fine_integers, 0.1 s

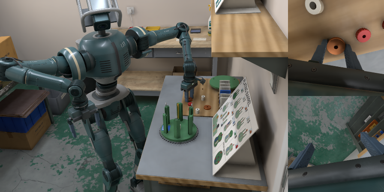R 314 -309 170, 0 0 -100, 0 100 0, 110. L 288 382 20, 0 0 -100, 16 -99 0, 41. Base. Camera 1310 -680 905, -71 50 -50, 62 78 -8
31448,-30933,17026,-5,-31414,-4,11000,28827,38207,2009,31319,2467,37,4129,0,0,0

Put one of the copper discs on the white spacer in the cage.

31449,-30933,17027,-5,-31415,-2,11000,28922,38034,2759,31301,2466,52,3133,-1,0,0
